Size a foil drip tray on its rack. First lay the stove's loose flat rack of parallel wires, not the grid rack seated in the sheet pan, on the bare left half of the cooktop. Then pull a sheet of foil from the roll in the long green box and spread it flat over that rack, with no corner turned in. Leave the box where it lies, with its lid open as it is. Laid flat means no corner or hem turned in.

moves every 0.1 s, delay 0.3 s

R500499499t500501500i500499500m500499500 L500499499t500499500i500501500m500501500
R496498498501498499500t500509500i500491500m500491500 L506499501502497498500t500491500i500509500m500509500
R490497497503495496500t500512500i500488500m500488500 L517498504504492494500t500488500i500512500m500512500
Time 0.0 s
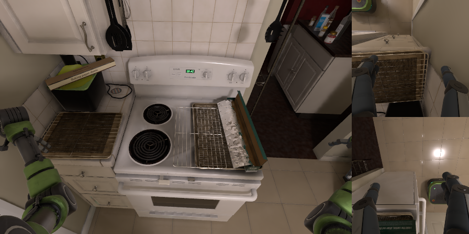C548 R672669341505600504499504400126t500425646i512574647m488574647e602636272 L335669359494600507401493514126t500575645i512426647m488426647e407640287

R482496495506491494500t500511499i500489499m500489499 L528497507507486490500t500489500i500511500m500511500
R475495493508487491500t500510499i500490499m500490499 L535497509509483488500t500489500i500511500m500511500
R471494492509484489500t500511500i500489500m500489500 L538496510510481487500t500489500i500511500m500511500
R467494491510483488500t500512500i500488500m500488500 L539497510510480486500t500489500i500511500m500511500
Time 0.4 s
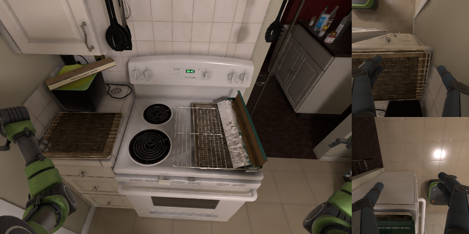C548 R672669341506600505501505400115t500433646i512565647m488565647e601637272 L337669359496600509401495511116t500567646i512434647m488434647e407640287

R465494491511482488500t500505501i500496501m500496501 L540496511510480486500t500493500i500504500m500504500
R465493490511481487500t500515500i500489500m500489500 L540496511510480485500t500492500i500506500m500506500
R465493490511481487500t500502500i500498500m500498500 L541496511510480486500t500498500i500503500m500503500
R465493490511481487500t500514499i500489500m500489500 L541497511510480485500t500498500i500504500m500504500
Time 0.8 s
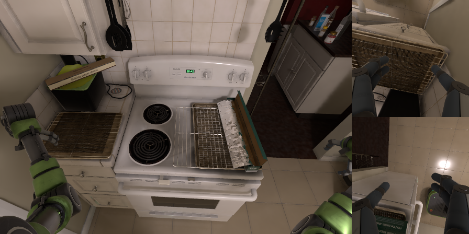C548 R662667339516597517519514403085t500448646i512550647m488550647e593645266 L350668363508598520401510490086t500552646i512449647m488449647e410641287

R465494491511481487500t500497500i500501500m500501500 L541497510510480486500t500488499i500508500m500508500
R465493491511481487500 L541497510510480486500t500500499i500500499m500500499
R465493491511481487500t500494500 L541496510510480486500t500491499i500508499m500508499
R466493490511481488500 L541497510510480485500t500505500i500498500m500498500
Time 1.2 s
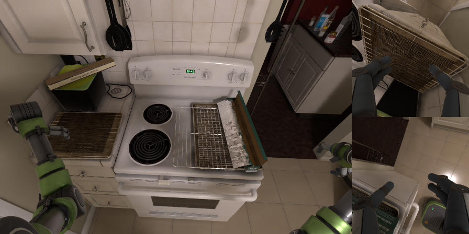C548 R652665337525591533541521411067t500459646i512543647m488543647e582651258 L363667367516593534408527471078t500548646i512453647m488453647e413643287

R466493490511481488500 L542496511511480485500
R466493491511481488500 L542497511511480485500
R466494491511481487500 L542497511511480486500
R466494491511481487500 L542497511510480486500
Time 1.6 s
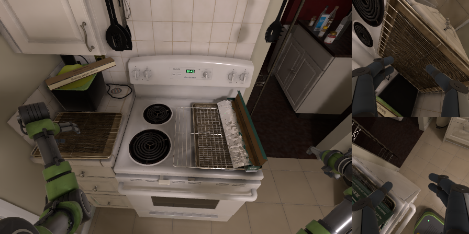C548 R641663335529583548561523424076t500453646i512546647m488546647e572656251 L376666371521585548422544456069t500543645i512457646m488457646e417645285

R466494491511481487500 L541497510510480486500
R466494491511481487500 L542497510510480486500
R467494491512481487500 L542497510510480485500
R467494491512481487500 L542497511510480485500
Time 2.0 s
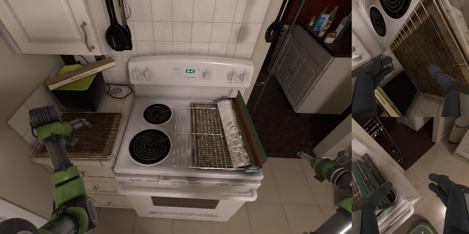C548 R631661333528572563578521441076t500453646i512546647m488546647e564658244 L389665376521576562440560447075t500547645i512454647m488454647e423648281

R467494491511481487500 L542496511511480485500
R467494491511481487500 L542497511511480486500
R468494491510481488500 L543497510510480486500
R470494492510483489500 L544497510509481485500
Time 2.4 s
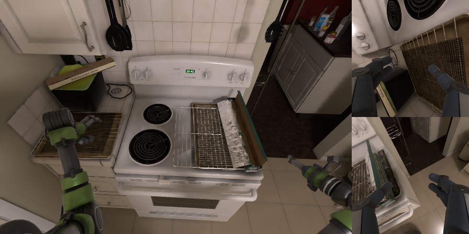C548 R621659331524561575589516458076t500453646i512546647m488546647e556659239 L400664379518567572460572443075t500547645i512454647m488454647e428651277

R474495493509485490500 L545497508507481484500
R478496494507487492500 L546496507506482483500
R484497496505491494500 L548496505504482482500
R491498497 L550495503502483480500
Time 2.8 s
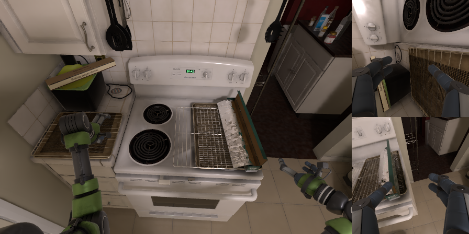C548 R610656329515548586598506480076t500453646i512546647m488546647e550659235 L415663384509556583487583446075t500547645i512454647m488454647e434654272

L551495501500484479500
R499499499501499500500 L551495500499485478500
L552495500499485478500
L552495500499485478500
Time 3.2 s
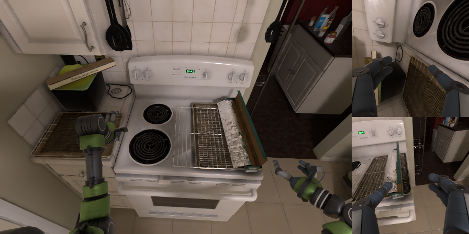C548 R605656328510543590599500489076t500453646i512546647m488546647e547659234 L428662386504551586510585449075t500547645i512454647m488454647e438655269

L552495500499486478500
L552495500499486478500
L552495500499486478500
L552495500498485477500
